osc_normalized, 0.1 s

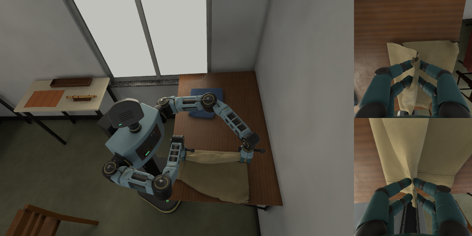R 242 102 86, 0 0 -100, 37 -93 0, 0, tips 18 -10 129, 19 5 127, -19 8 128, -19 -8 128. L 602 242 184, 0 0 -100, 39 -92 0, 0, tips 19 11 129, 19 -5 127, -19 -7 128, -19 9 129. Base. Camera 659 -306 1326, -40 43 -81, 83 54 -13

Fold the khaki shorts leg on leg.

[0.001, -0.007, 0.000, 0.003, 0.000, 0.000, 0.99, 0.000, 0.000, 0.000, 0.000, 0.000, 0.000, 0.000, 0.000, 0.000, 0.000, 0.000, 0.000, 0.002, -0.008, 0.001, 0.000, 0.000, 0.000, 1.00, 0.000, 0.000, 0.000, 0.000, 0.000, 0.000, 0.000, 0.000, 0.000, 0.000, 0.000, 0.000, 0.040, -0.094, -0.016]
